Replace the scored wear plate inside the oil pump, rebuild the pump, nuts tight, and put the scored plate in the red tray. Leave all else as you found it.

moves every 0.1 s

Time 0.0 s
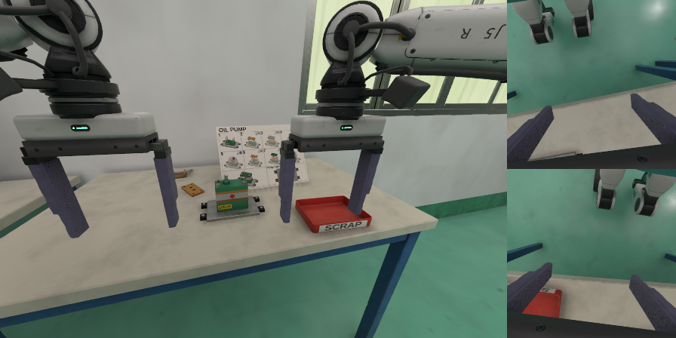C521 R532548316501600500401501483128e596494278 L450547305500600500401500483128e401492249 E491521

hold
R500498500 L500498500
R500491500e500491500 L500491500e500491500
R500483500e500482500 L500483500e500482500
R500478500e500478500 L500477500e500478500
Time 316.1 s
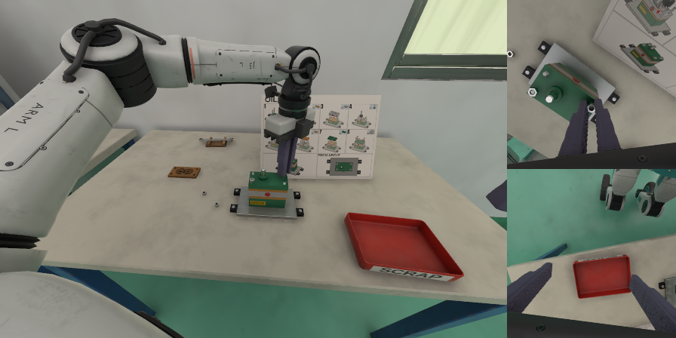C538 R594541278500600500408500540128e617493209 L523578345500600500582500557012e452508319 E524538

L500502499500556500500
L500501499500556500500
L500501499500557500500
L500501499500557500500e499505502
L500501499500556500500
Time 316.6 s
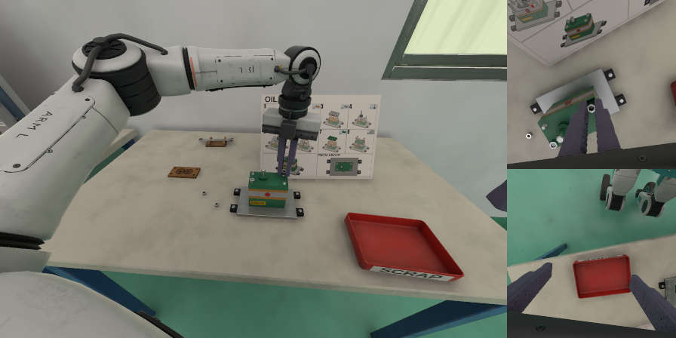C538 R594541278500600500408500540128e617494209 L523578345500600500589500455012e452512320 E524538

L500501499500556500500
L500501499500556500500
L500501499500557500500
L500501499500557500500
L499501499500556500500
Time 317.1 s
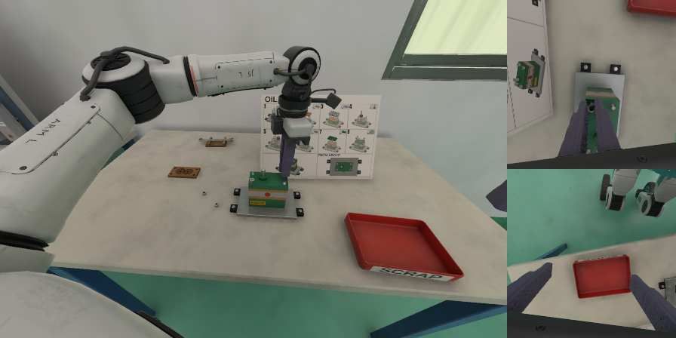C538 R594541278500600500408500540128e617493209 L523579345500600500503500400012e451516322 E524538

L499501499500556500500e499502501
L499501499500556500500
L499501499500556500500
L499501499500556501500
L499501499500556501500
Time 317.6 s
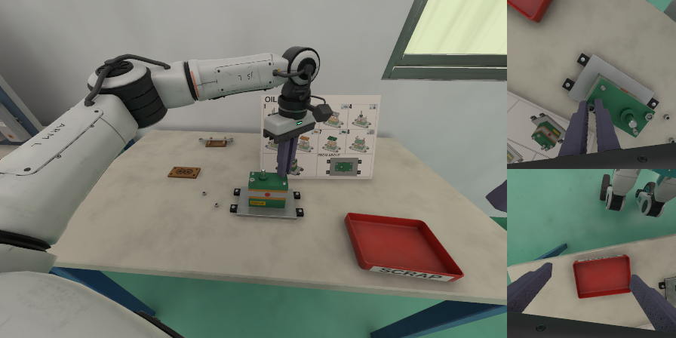C538 R594541278500600500408500540128e617494209 L523579344500600500414500450012e451519322 E524538

L499501499500556500500
L499501499500556500500
L499501500501556500500
L499501500500556500500
L499500500500552500500e500500500
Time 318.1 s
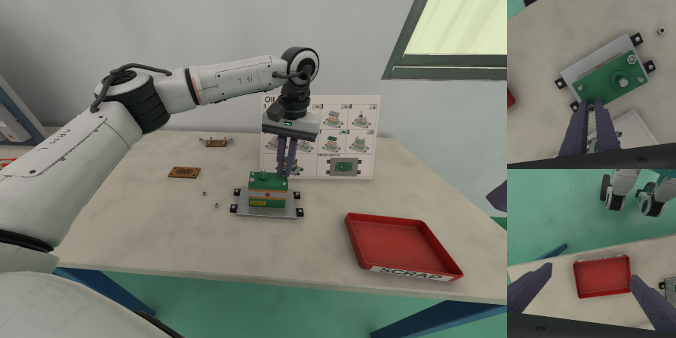C538 R594541278500600500408500540128e617494209 L523579345501600500414501552012e451522323 E524538

L499498500500532500500
L499496500500511500500
L499495499
hold
hold
L499495500500499501510
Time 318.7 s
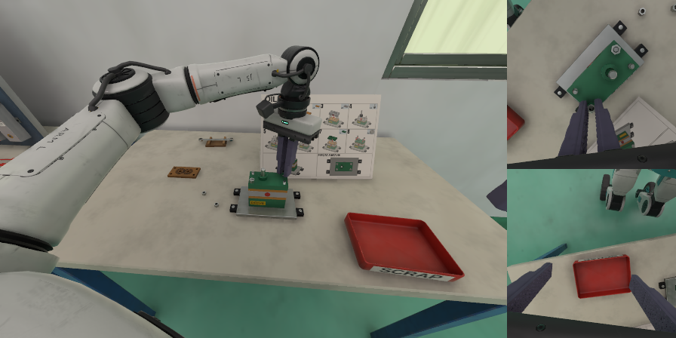C538 R594541278500600500408500540128e617493209 L523579344501600500426501567012e451521323 E524538

L499495500500499501509
hold
hold
hold
L501500500500500500500
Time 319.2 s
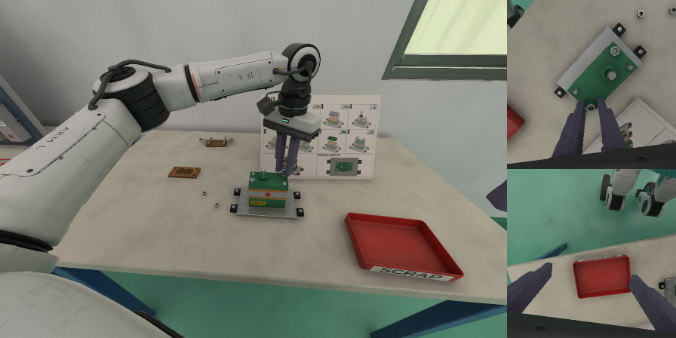C538 R594541278500600500408500540128e617493209 L523577345500600500425500567021e452521323 E524538

L501501500500487500500
L501503500500464500500
L500504500500448500500
L500502500500444500500
L500500500500444500500
